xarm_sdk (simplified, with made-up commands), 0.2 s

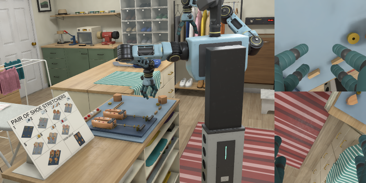R 469 62 1375, 0 0 -100, 0 100 0, 112, tips 19 -66 131, 19 66 131, -19 66 131, -19 -66 131. L 289 375 983, -1 0 -100, 44 -90 0, 35, tips 19 26 131, 19 -25 131, -19 -26 131, -19 25 131. Base. Camera -1503 590 1605, 95 -7 -31, -9 -99 -5
right.set_servo_cartesian([469.2, 62.2, 1374.9, -179.9, 0.0, 180.0])
right.set_gripper_position(850)
right.move_thumb(18.6, -65.9, 131.2)
right.move_index(18.6, 65.7, 131.2)
right.move_middle(-18.6, 65.7, 131.2)
right.move_ring(-18.6, -65.7, 131.2)
left.set_servo_cartesian([289.5, 375.2, 983.0, -179.7, 0.3, 26.1])
left.set_gripper_position(266)
left.move_thumb(18.6, 25.6, 130.9)
left.move_index(18.6, -25.5, 130.7)
left.move_middle(-18.6, -25.6, 131.2)
left.move_ring(-18.6, 25.3, 130.9)
base.move(0.0, 0.0, 0.0)

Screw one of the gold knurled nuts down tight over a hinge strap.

right.set_servo_cartesian([469.0, 62.1, 1374.9, -179.9, 0.0, 180.0])
left.set_servo_cartesian([313.5, 314.4, 968.8, -180.1, -0.3, 4.5])
left.set_gripper_position(268)
left.move_thumb(18.7, 25.8, 130.6)
left.move_index(18.6, -25.5, 130.6)
left.move_middle(-18.6, -25.3, 130.4)
left.move_ring(-18.6, 25.3, 130.8)
base.move(-0.1, 0.0, 0.0)
